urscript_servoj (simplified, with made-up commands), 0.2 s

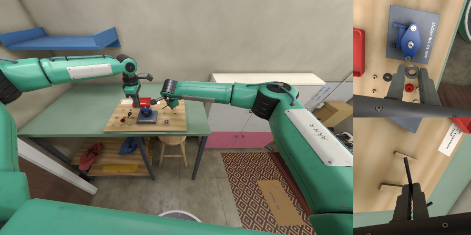R joints 92 4 -99 78 -118 65 129, 712 121 87, 55 15 -82, 56 66 50, 4. L joints 110 46 -111 93 103 -82 -39, 631 281 138, 0 0 -100, -99 -12 0, 21. Torso joints 580. Camera 139 10 535, 71 8 -70, 11 -99 0
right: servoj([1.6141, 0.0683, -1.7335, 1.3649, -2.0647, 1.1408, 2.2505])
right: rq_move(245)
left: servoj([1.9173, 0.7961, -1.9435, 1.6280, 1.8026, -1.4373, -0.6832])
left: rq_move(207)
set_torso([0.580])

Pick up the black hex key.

right: servoj([1.6834, 0.0992, -1.7875, 1.4248, -2.0653, 1.0374, 1.8284])
right: rq_move(255)
left: servoj([1.9465, 0.9123, -1.9692, 1.6779, 1.7850, -1.4527, -0.7476])
left: rq_move(226)
set_torso([0.581])
